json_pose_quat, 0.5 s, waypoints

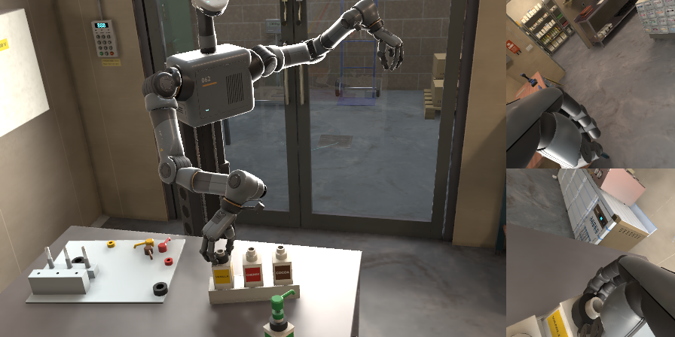R 584 -330 1021, 1 0 -100, 0 -100 0, 36, tips 12 20 123, 26 72 124, 6 72 125, -14 43 56. L 427 539 1379, 0 0 -100, -90 -44 0, 5, tips 17 -36 124, 24 -57 125, 6 -57 125, -13 -40 67. Base. Camera 1709 -929 1906, -75 49 -43, 57 82 -7
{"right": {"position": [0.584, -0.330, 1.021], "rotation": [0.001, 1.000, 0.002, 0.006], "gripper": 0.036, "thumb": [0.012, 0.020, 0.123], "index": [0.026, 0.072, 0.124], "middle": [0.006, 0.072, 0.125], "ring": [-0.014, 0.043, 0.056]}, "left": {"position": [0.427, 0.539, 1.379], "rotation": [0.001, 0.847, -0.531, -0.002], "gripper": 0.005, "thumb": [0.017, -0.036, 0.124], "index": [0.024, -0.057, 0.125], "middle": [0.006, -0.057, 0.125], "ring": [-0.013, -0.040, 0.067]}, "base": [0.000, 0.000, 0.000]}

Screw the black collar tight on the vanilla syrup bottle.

{"right": {"position": [0.583, -0.330, 1.021], "rotation": [0.001, 1.000, -0.004, 0.004], "gripper": 0.044, "thumb": [0.010, 0.015, 0.123], "index": [0.026, 0.076, 0.125], "middle": [0.006, 0.078, 0.125], "ring": [-0.013, 0.043, 0.057]}, "left": {"position": [0.427, 0.538, 1.379], "rotation": [0.000, 0.848, -0.531, -0.003], "middle": [0.006, -0.058, 0.125], "ring": [-0.013, -0.041, 0.067]}}
